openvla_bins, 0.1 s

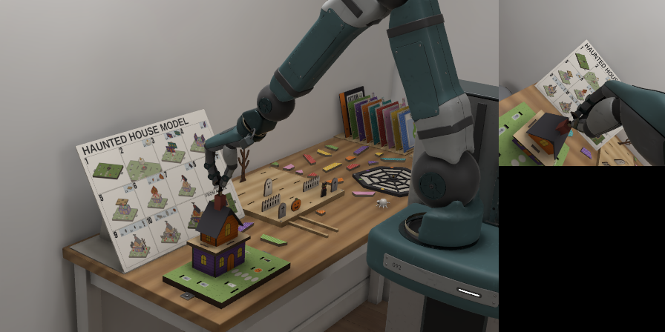R -63 31 1628, -7 90 43, -82 -30 49, 0, tips 15 39 124, 21 54 125, 5 53 125. Base. Camera 1620, 3 -94 -35

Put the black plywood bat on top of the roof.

128 129 129 128 128 128 0 128 128 128 128 128 128 128 128 128 128 128 128
